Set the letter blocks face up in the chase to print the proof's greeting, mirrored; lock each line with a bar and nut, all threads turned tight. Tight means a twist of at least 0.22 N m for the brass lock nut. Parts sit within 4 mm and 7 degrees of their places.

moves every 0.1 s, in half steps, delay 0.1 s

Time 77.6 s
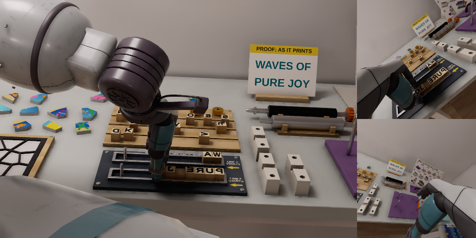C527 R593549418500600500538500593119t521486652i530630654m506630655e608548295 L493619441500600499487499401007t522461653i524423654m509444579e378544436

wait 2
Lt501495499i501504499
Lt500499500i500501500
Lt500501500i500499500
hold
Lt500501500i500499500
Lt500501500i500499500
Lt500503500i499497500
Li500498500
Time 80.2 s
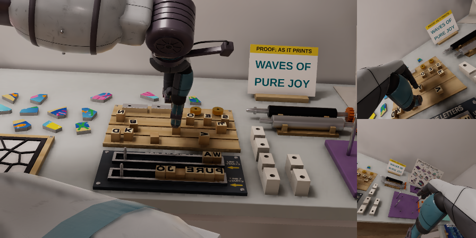C527 R593549418500600500538500593119t521486652i530630654m506630655e608548295 L500611480500600499504499400010t522463653i523419654m509445592e388542436

L503508516
L501502507
hold
hold
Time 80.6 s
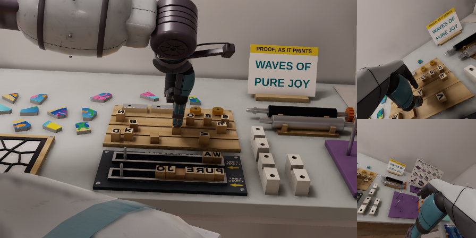C527 R593549418500600500538500593119t521486652i530630654m506630655e608548295 L501613485499600500505500400013t522466654i523418655m509446593e389543437

hold
hold
L500508506499500498500
L498516510
L498524510e498510501
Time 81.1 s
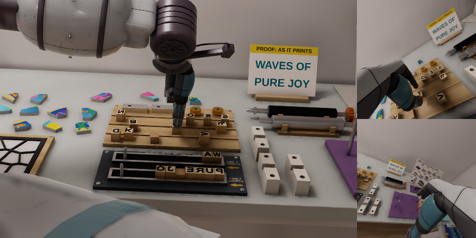C527 R593549418500600500538500593119t521486652i530630654m506630655e608548295 L501614486500600500505500400013t522466654i523418655m509446593e389543437

L498524504e501508502
L500522500e500504500
L502512499t500497500i500503500
L502508499t500493500i501506500
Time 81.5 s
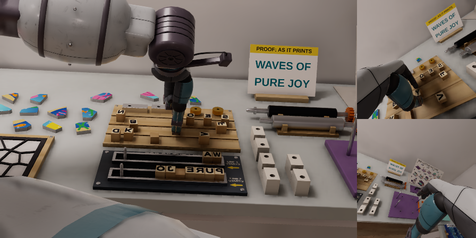C527 R593549418500600500538500593119t521486652i530630654m506630655e608548295 L501618487500600500505500400013t522465654i523418655m509446593e389545437

Li501506500
Lt500494500i501506500
Lt500496498i500505498m500500499
Lt501491497i501509497m500500496
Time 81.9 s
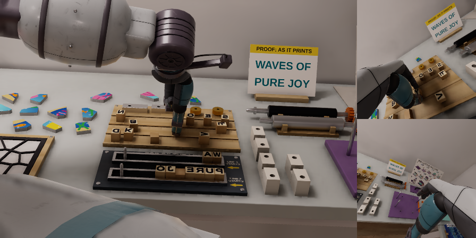C527 R593549418500600500538500593119t521486652i530630654m506630655e608548295 L501619486500600500505500400007t521461654i524423656m509446593e390546437

Lt501487496i502512496
Lm500500496
L500486500m500500496
L497470497m500500496
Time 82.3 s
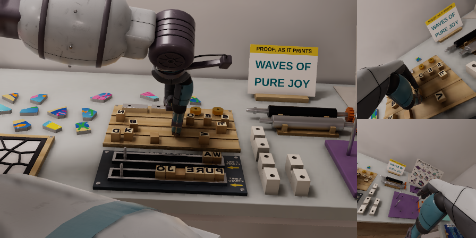C527 R593549418500600500538500593119t521486652i530630654m506630655e608548295 L501619486500600500505500400006t521460653i524423655m509445588e390546437

L494454481m500500496
L489452457
L479466426m500500496e470474496
L472486403e465478496
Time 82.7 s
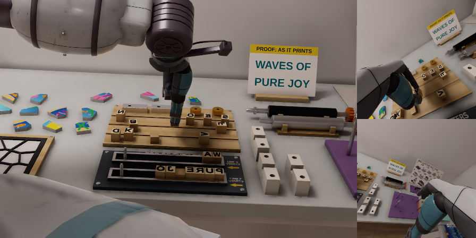C527 R593549418500600500538500593119t521486652i530630654m506630655e608548295 L499611481501600500505500400006t521460653i524423655m509445583e387542437

L469500390t502488497m500500496e470488496
L469500387e476492497
L471504393e477496498
L473506402e486500499
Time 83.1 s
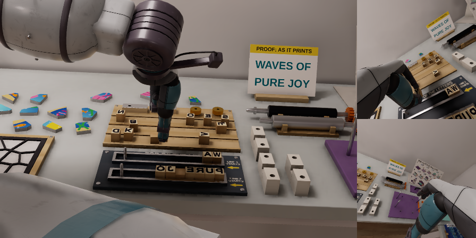C527 R593549418500600500538500593119t521486652i530630654m506630655e608548295 L493610459501600501505501400006t521460653i524423655m509445579e380539436

L476510420497498503500e492498499
L482512436
L488514458
L493510474
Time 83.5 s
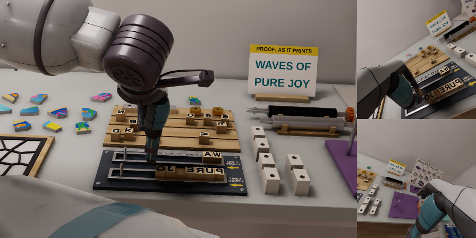C527 R593549418500600500538500593119t521486652i530630654m506630655e608548295 L489611443501600501506501400006t522460653i524423655m509445579e378539435

L497506490
hold
hold
L502500499
hold
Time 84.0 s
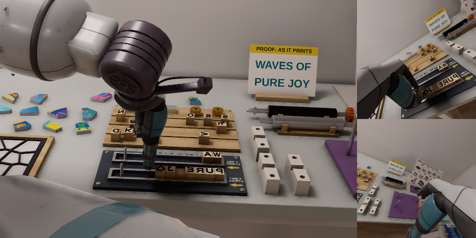C527 R593549418500600500538500593119t521486652i530630654m506630655e608548295 L488613441500600500506500400006t522460653i524423655m509445579e378540436

hold
hold
L500506500
L499512498
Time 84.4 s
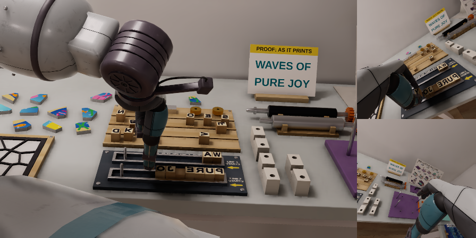C527 R593549418500600500538500593119t521486652i530630654m506630655e608548295 L488613441500600500506500400006t522460653i524423655m509445579e378540436

L499520498
L500522500
L503520500
L504516499e504504502
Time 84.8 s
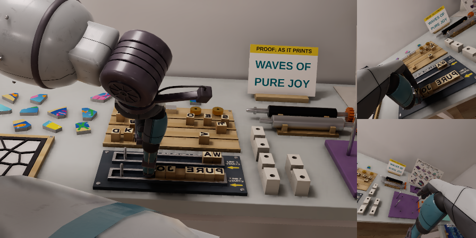C527 R593549418500600500538500593119t521486652i530630654m506630655e608548295 L488617441500600500506500400006t522460653i524423655m509445579e379542436

L504510499502500499500e506500500
L503506500
L503504500
hold
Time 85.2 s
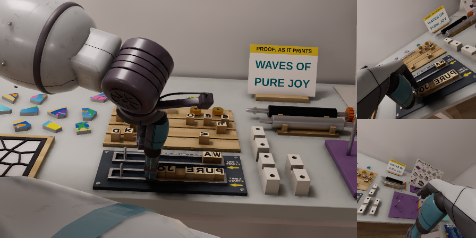C527 R593549418500600500538500593119t521486652i530630654m506630655e608548295 L489618440500600500506500400006t522460653i524423655m509445579e380543436

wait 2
Lt501494498i500506498
Lt501500500i500501500
Lt500501500i500499500
hold
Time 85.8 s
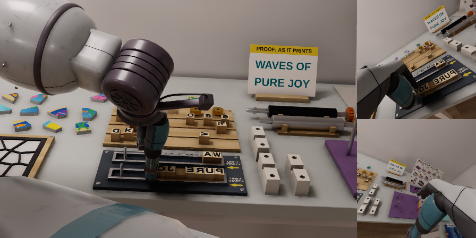C527 R593549418500600500538500593119t521486652i530630654m506630655e608548295 L489619440500600501506500400008t521462653i524422655m509445579e380543436

Lt500501500i500499500
Li500499500
Lt500505500i500495500m500500501
Lt500505500i499495500m500501507
Lm500500507
Lm500500508
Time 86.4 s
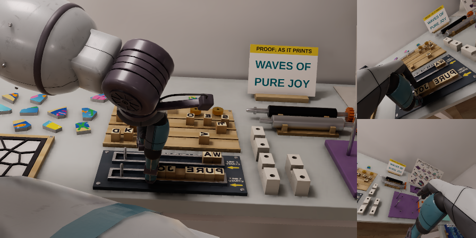C527 R593549418500600500538500593119t521486652i530630654m506630655e608548295 L489619440500600500506500400014t521466653i523417655m509446581e380543436

Lm500500506
Lm500500506
L500492500m500500503
L500480500498500501500m500499502
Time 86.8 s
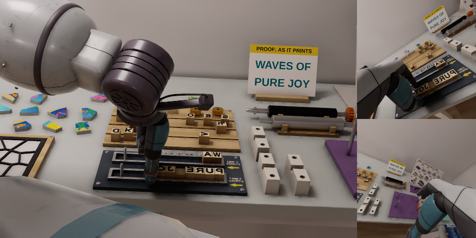C527 R593549418500600500538500593119t521486652i530630654m506630655e608548295 L489619440500600500506500400016t521467653i523416655m509446591e380543436

L505466509498494501500
L515452521498484501500e523472499
L530452538500462500500t500498500i500502500e558476500
L546466553500436500500e597472499
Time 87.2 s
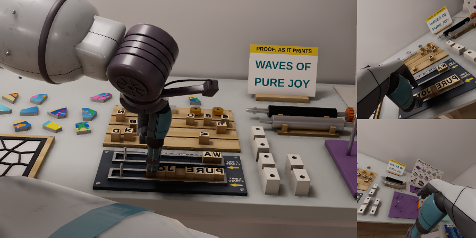C527 R593549418500600500538500593119t521486652i530630654m506630655e608548295 L490613442500600500511500401016t521468653i523416655m509445592e382540436

L555488564498418501500e631446490
L560496570500410503500e648418473
L558496571501408502500e653426463
L556496571503408500500e642472465
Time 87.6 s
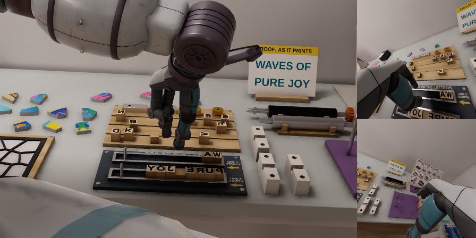C527 R593549418500600500538500593119t521486652i530630654m506630655e608549296 L500609455500600498559499419014t521466653i523418655m509445593e405530434

L551500569503412500500e633518470
L548512565501420502500e626530466
L544516557501434502500e612534465
L538516547503456500500
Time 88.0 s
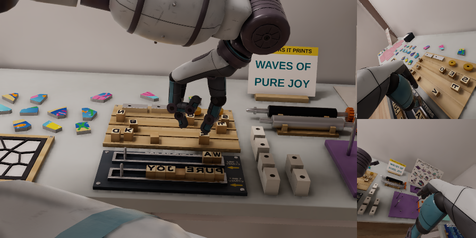C527 R593549418500600500538500593119t521486652i530630654m506630655e608549295 L509608467500600499593499463013t521466653i523418655m509445593e432530427

L526524533503476500500
L515518524
L509512513502498499500e516524497
hold
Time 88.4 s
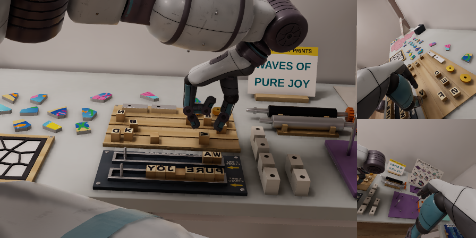C527 R594549418500600500538500593119t521486652i530630654m506630655e608549296 L517613476500600499600500491013t521466653i523418655m509445593e446537423

L501504502
hold
hold
hold
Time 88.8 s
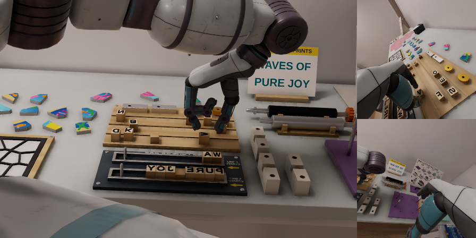C527 R593549418500600500538500593119t521486652i530630654m506630655e608548295 L517614477500600500600500491013t521466653i523418655m509445593e447539423

L496506501
L491514502
L491522502
L496524501
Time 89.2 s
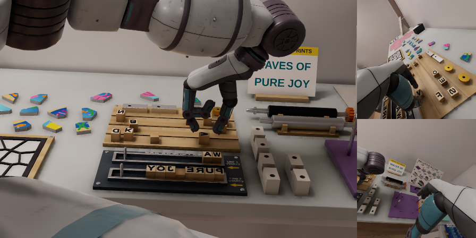C527 R593549418500600500538500593119t521486652i530630654m506630655e608548295 L516615477500600500600500491013t521466653i523418655m509445593e446540423

L497520500
L500514500t500498500i500503500
L500508500t500495500i501507500
L500504500501500502500t500495500
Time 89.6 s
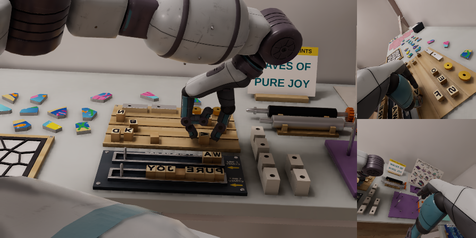C527 R593549418500600500538500593119t521486652i530630654m506630655e608548295 L516619477500600500600500491012t521465653i523420655m509445593e445542424

Lt500495500i501507500
L500502500t500497499i500504499
Lt501493498i501508497m500500498
Lt501488497i502512496m500501496
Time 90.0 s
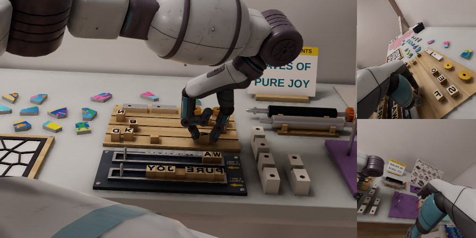C527 R593549418500600500538500593119t521486652i530630654m506630655e608548295 L516619477500600500600500491007t521462654i523424656m509445592e446542424

Lt501488496i502512496
Lt501487496i502512496m500500496
L500492500m500500496
L500478500499500498500t502488497m500500496
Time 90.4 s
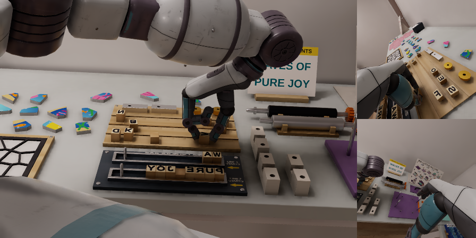C527 R593549418500600500538500593119t521486652i530630654m506630655e608548295 L516620477500600500600500491006t521461653i524424655m509446587e446542424

L497460497499508498500m500500496
L498448491500524500500e473452505
L494450481500548500500i502512497m500500496e452434512
L494464468500574500500e428428517
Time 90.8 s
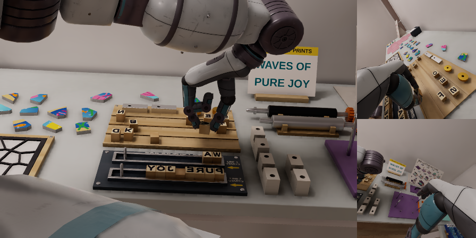C527 R593549418500600500538500593119t521486652i530630654m506630655e608548295 L515613477500600500599500484006t521461653i524424655m509446583e443537424

L489484459500592500500m500499497e410434522
L491488455500598500500e401440519
L488502452499598498500e396460520
L491504455499600498500e394466517
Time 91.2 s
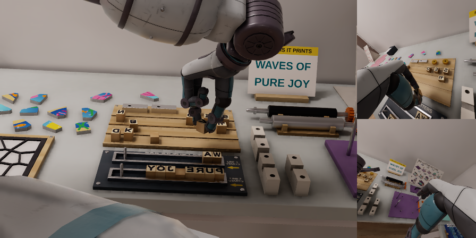C527 R593549418500600500538500593119t521486652i530630654m506630655e608548295 L514608468499600500566501425006t521461653i524424655m509445579e426524428

L489514457499596498500e395480516
L489518457499590498500e404492514
L492518462499568498500e424498510
L493516474499538498500
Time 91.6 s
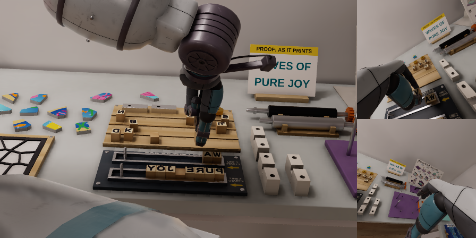C527 R593549418500600500538500593119t521486652i530630654m506630655e608548295 L512610459499600500506500400006t521461653i524424655m509445579e406519431

L498512486
L500508494
Lt503488497
hold
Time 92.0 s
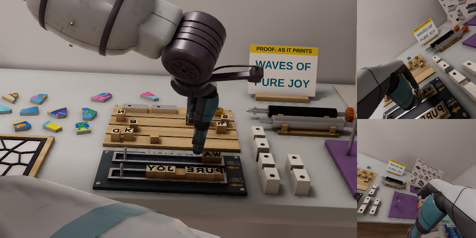C527 R594549418500600500538500593119t521486652i530630654m506630655e608548295 L511612456500600500496500400006t521461653i524424655m509445579e401519431

hold
hold
hold
L500508500500498500500
L499516498500496500500
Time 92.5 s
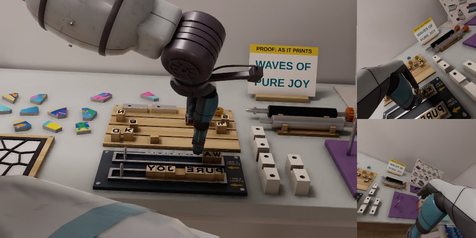C527 R593549418500600500538500593119t521486652i530630654m506630655e608548295 L511612456500600500497500400006t521462653i524424655m509445579e401519431

L499522498
L500522500
L503520500
L503516500
